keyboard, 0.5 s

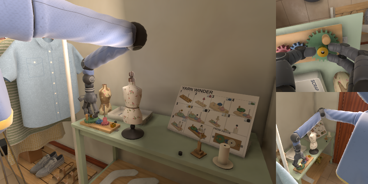R -324 415 995, 0 100 0, -72 0 69, 27, tips 0 -26 159, 15 24 160, -15 24 160. Base. Camera 469, 0 24 97, 100 1 0

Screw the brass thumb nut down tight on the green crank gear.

> f1 w1 q50 x1
